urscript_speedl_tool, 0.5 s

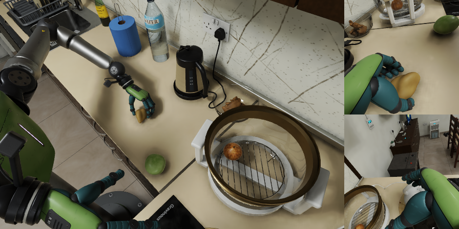R -109 392 114, 63 62 46, 59 0 -80, 96, tips 15 -12 123, 21 106 124, 4 106 125, -13 107 122, -28 104 102. L -231 802 618, -5 90 -43, -94 11 32, 62, tips 16 -11 125, 21 -88 126, 4 -88 125, -12 -87 121, -27 -89 109. Camera 815, -9 80 60, 99 11 0

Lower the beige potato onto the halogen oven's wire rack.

speedl(in_tool([0.000, 0.000, 0.000, 0.00, 0.00, 0.00]), a=5) # right
rq_move(0) # right
set_thumb([0.000, 0.000, 0.000]) # right
set_index([0.000, 0.000, 0.000]) # right
set_middle([0.000, 0.000, 0.000]) # right
set_ring([0.000, 0.000, 0.000]) # right
set_little([0.000, 0.000, 0.000]) # right
speedl(in_tool([0.000, 0.000, 0.000, 0.00, 0.00, 0.00]), a=5) # left
rq_move(76) # left
set_thumb([-0.002, 0.030, 0.000]) # left
set_index([0.000, -0.004, 0.000]) # left
set_middle([0.000, -0.002, 0.000]) # left
set_ring([0.000, 0.000, 0.000]) # left
set_little([0.000, 0.000, 0.000]) # left
